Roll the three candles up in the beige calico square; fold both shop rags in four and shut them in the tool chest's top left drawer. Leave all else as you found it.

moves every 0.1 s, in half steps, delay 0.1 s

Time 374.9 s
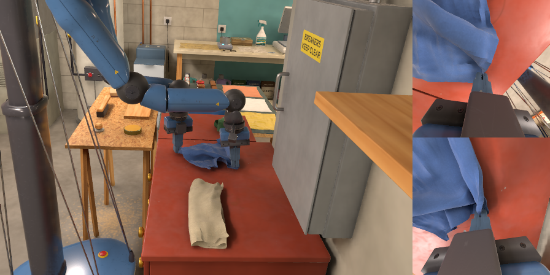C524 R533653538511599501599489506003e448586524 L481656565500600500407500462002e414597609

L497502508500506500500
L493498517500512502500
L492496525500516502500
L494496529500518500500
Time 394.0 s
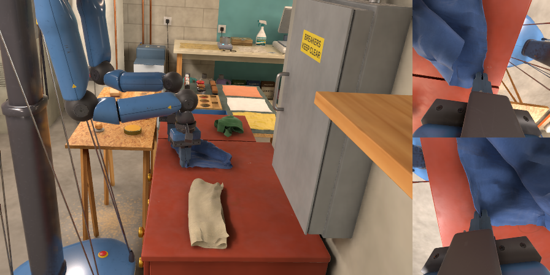C524 R489656538501600500594499535005e411600519 L473656588500600500400500494002e400600619

hold
hold
hold
R498508500
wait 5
R500500500
hold
R500500500500500502495
R498496500
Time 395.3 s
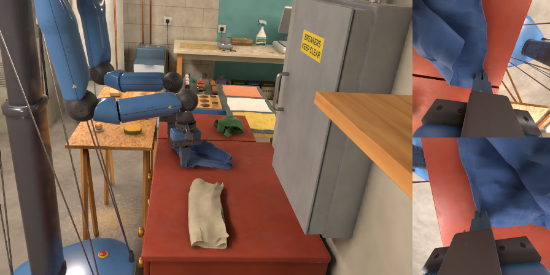C524 R489656538501600500594499535003e411600519 L473656588500600500400500494002e400601619

R500496500500500500500
R500498500
hold
hold
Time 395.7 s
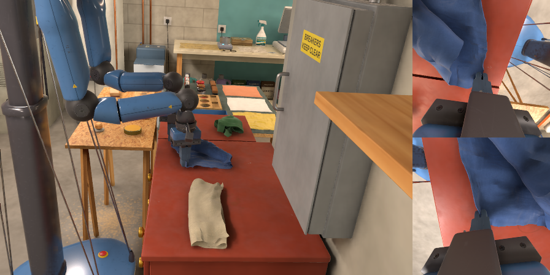C524 R489656538500600500594500535002e411600519 L473655588500600500400500494002e400600619

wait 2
R498494500500502500500 L502496500500498500500
R498488498500504498500 L504488500500494498500
R500478498500508496500 L508478499500486496500
R500468498502512496500 L510470501500482494500
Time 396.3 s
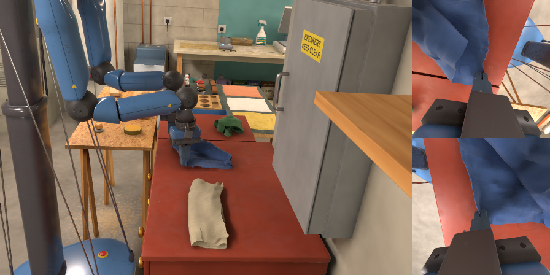C524 R489654538501600500595499532002e411600519 L474654588501600500400501491002e401600619

R500456498502514494500 L518458501499484492500
R504446496501514490500 L524446500501490488500
R512436495501514484500 L532436500503498484500
R516430493503516480500 L538430497503506482500
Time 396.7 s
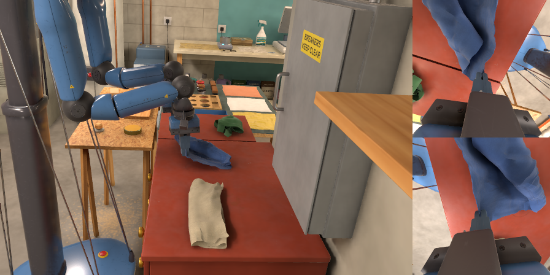C524 R490643537508600501597492522002e409600518 L478643588509600501402508481002e402600619

R518428493503514480500 L542428497503510480500
R522428492503512480500 L544428497504510478500
R526426494504510476500 L544426497504510476500
R530426494504508476500 L544424497504510476500
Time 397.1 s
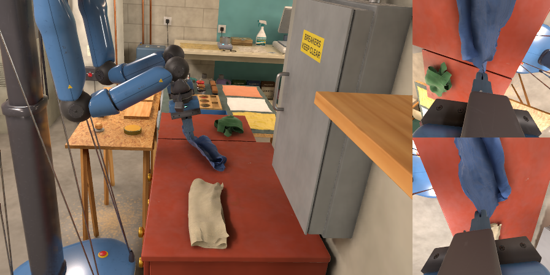C524 R494627535524597501596476512002e408600518 L488627587524597502404525488002e406600617

R530424494504508476500 L544424497504508474500
R530422494504506474500 L542424495504506474500
R530422494502504472500 L536422493502504474500
R526422496502504474500 L532420494502504474500
